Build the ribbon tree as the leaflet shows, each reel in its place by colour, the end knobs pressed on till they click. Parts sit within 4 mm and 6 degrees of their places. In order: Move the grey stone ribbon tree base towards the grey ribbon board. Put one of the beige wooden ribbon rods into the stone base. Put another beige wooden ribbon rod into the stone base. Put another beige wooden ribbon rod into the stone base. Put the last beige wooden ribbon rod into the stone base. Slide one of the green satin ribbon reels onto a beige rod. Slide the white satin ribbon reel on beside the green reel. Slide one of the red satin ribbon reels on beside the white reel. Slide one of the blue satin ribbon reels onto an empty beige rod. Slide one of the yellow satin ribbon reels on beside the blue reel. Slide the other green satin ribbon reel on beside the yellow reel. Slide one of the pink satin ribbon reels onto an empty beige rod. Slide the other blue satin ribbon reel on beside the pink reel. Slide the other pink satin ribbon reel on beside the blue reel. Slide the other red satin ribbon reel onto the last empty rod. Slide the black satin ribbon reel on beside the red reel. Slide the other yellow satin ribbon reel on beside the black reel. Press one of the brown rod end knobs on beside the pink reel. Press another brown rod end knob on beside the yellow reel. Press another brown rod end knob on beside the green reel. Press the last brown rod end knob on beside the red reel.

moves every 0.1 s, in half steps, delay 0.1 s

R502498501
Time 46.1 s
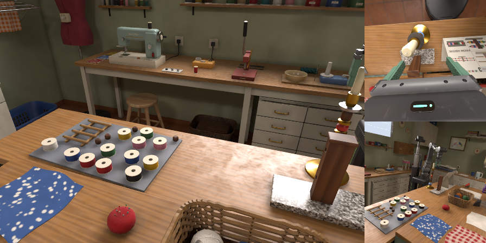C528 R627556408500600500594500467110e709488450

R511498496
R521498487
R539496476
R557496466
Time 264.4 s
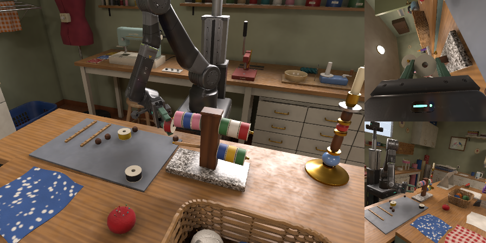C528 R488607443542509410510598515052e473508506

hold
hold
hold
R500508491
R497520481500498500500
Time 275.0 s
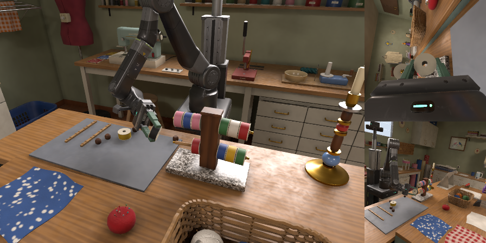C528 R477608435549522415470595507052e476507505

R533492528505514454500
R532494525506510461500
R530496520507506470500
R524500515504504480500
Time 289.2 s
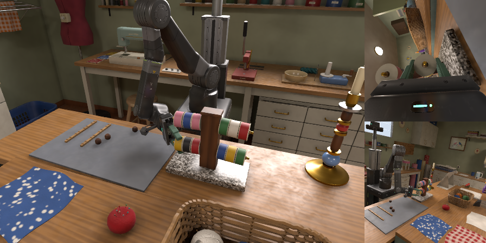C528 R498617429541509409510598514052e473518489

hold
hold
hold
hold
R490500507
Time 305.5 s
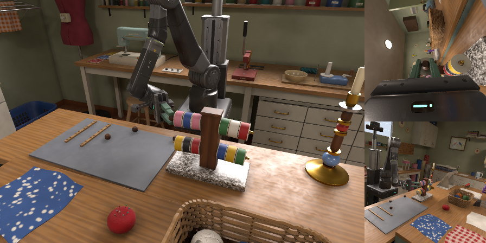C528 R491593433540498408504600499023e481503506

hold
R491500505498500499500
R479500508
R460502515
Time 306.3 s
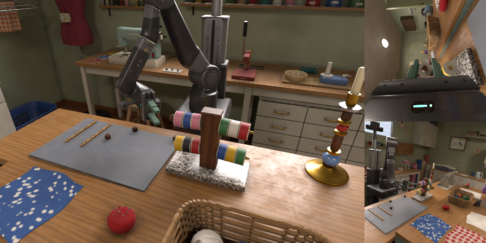C528 R476596439541504409493600502033e476504510

R432532531519500555500
R433536532521500555500
R435538532521500555500
R434540534521500555500
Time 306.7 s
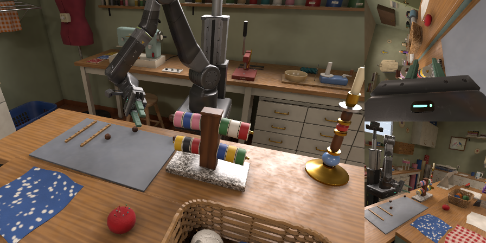C528 R461603446534532412456588516036e479500517

R435542537520500557500
R435542537520500557500
R435540539521500555500
R434540541521500555500
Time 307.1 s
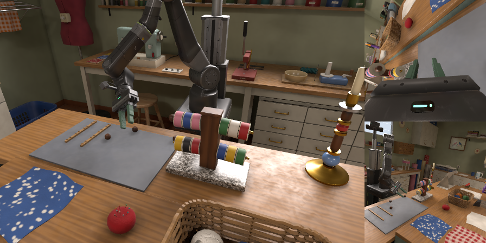C528 R446612453516555418425560526036e481498521

R436538541521500555500
R437534542519500555500
R440528541520498553500
R444522538516500542500
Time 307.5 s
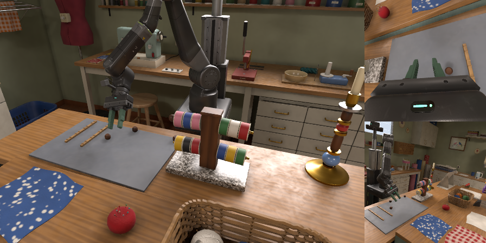C528 R432620462491568427408522532036e481498522

R450518533512500532500
R465514524507500518500
R480506515503500508500
R490502509
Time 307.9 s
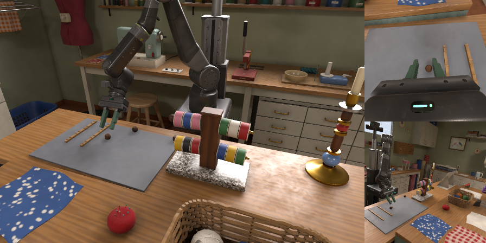C528 R423623468478570432405502532036e478499523

R497502503
hold
hold
hold
hold
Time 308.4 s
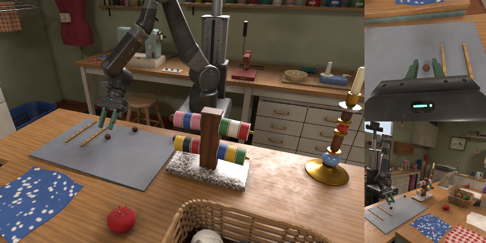C528 R421624469477571433405501532036e477499523

hold
hold
R504498500
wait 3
R502512501
R503528499
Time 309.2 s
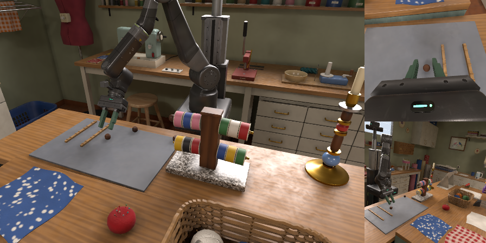C528 R421624469478571433405501532036e477499523

R503540499
R502544501
R504536502
R502522501
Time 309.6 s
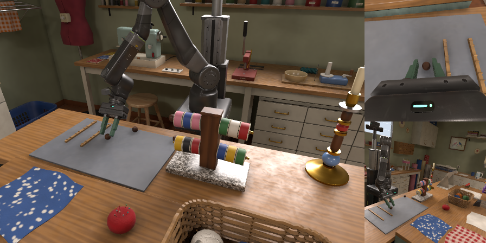C528 R421633469478571433405501532036e471503521

R502508501
R502502501
hold
R502498501499500502464
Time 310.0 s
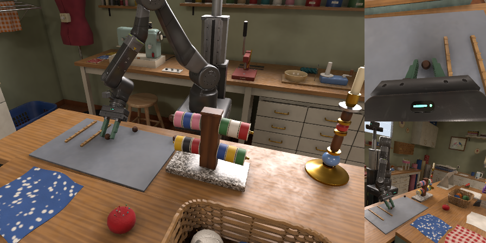C528 R421635469477571433405501532036e468505521

R502500501
hold
hold
hold
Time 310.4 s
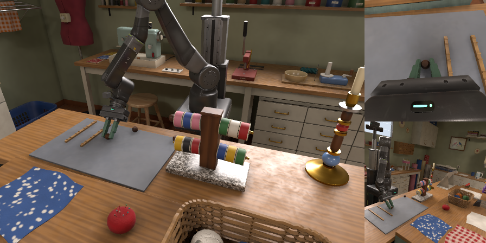C528 R422635469477570433405500532023e468506521

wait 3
R502484501
R502470501
R505464498
R511468494501502498500
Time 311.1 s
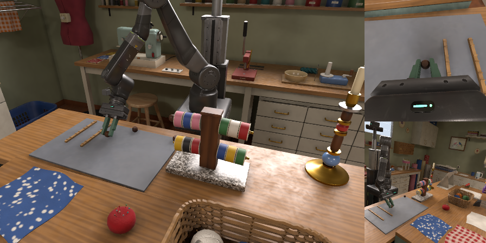C528 R422632469477570433405500532023e470504521

R527480484500502491500
R544492474496502481500
R557496466492502468500
R565494463488504458500
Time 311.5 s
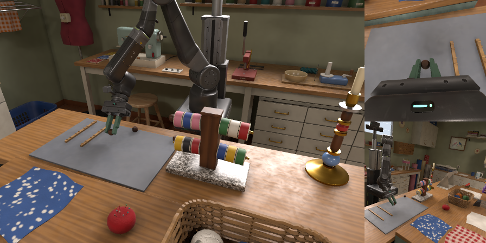C528 R428628465483571431406510534023e476501521

R570490461485504450500
R573488460485504445500
R573486460485504445500
R571484459485504445500
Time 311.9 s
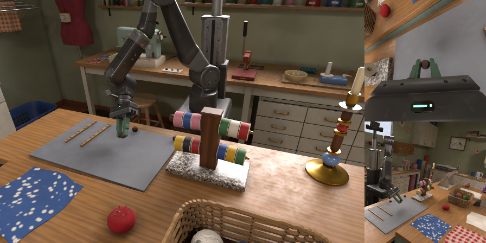C528 R443626456506566425419547534023e476501517

R571482459485506445500
R571484459485506445500
R571486459485504445500
R569484458483504444500
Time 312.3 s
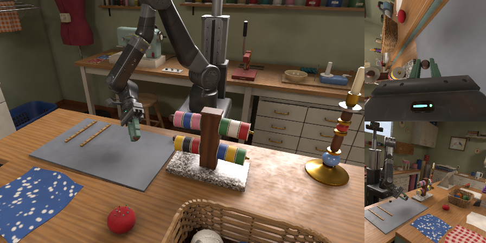C528 R458623447527550418446578530023e473505513

R567486458483506444500
R566488459484506447500
R563488462485504450500
R559490465486504452500
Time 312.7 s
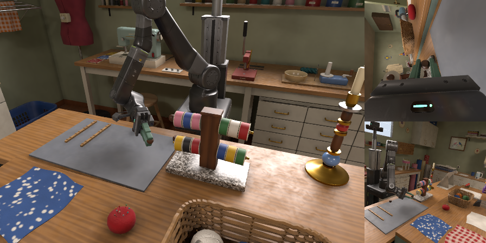C528 R472620438539527412483596522023e468511505

R554492467489504460500
R545494472491504472500
R534496482494502484500
R522500490
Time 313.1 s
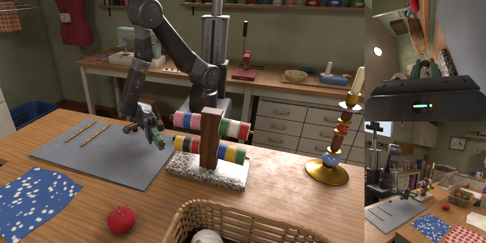C528 R482619431542510410509598515023e466519496

R512500497
R507498499500500500500
hold
hold
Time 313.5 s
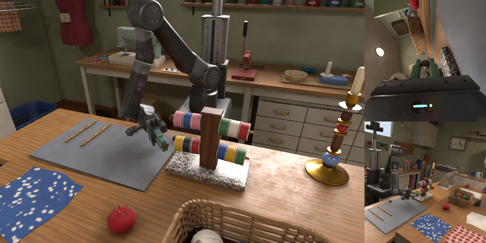C528 R484619430542509410510598515023e466520494

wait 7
R508498512
R513496521499502497500
R517494521
R521494516
